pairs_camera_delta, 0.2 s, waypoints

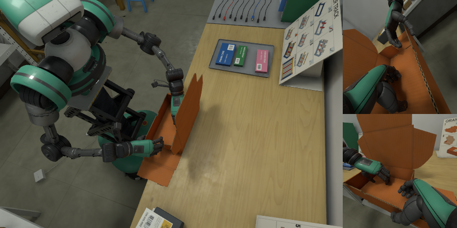R -82 109 934, 29 -20 94, 95 15 -26, 53, tips 15 13 124, 21 82 126, 4 80 125, -13 81 121, -28 82 109. L 43 20 1005, 29 52 81, 12 -85 51, 63, tips 9 -9 124, 21 -87 125, 4 -86 125, -12 -87 122, -28 -89 109. Base. Camera 889, -15 -50 -85

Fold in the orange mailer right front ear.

R: position x=+3 y=-1 z=+3 rotation rx=+0.0 ry=-0.3 rz=-0.2 grip=-8 thumb thumb_x=+0 thumb_y=+4 thumb_z=+0 index index_x=+0 index_y=-4 index_z=+0 middle middle_x=+0 middle_y=-5 middle_z=+0 ring ring_x=+0 ring_y=-5 ring_z=+0 little little_x=+0 little_y=-4 little_z=+0 | L: position x=+5 y=+5 z=+17 rotation rx=+1.0 ry=-0.5 rz=+0.2 grip=-1 thumb thumb_x=+5 thumb_y=+1 thumb_z=+1 index index_x=+0 index_y=+2 index_z=+0 middle middle_x=+0 middle_y=+0 middle_z=+0 ring ring_x=+0 ring_y=+0 ring_z=+0 little little_x=+0 little_y=+1 little_z=+0 | base forward=+1 left=+0 turn_left=+0.0
